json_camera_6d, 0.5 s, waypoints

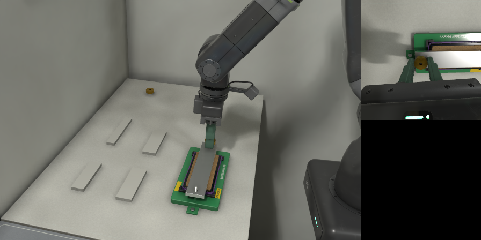R 74 49 955, -3 87 50, -16 48 -86, 27. Camera 566, 3 -87 -50
{"arm": {"position": [0.074, 0.049, 0.955], "rotation": [0.987, 0.108, -0.123, -0.160, 0.485, -0.860], "gripper": 0.027}}

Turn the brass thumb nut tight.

{"arm": {"position": [0.075, 0.048, 0.954], "rotation": [0.221, 0.492, -0.842, -0.975, 0.084, -0.207], "gripper": 0.010}}
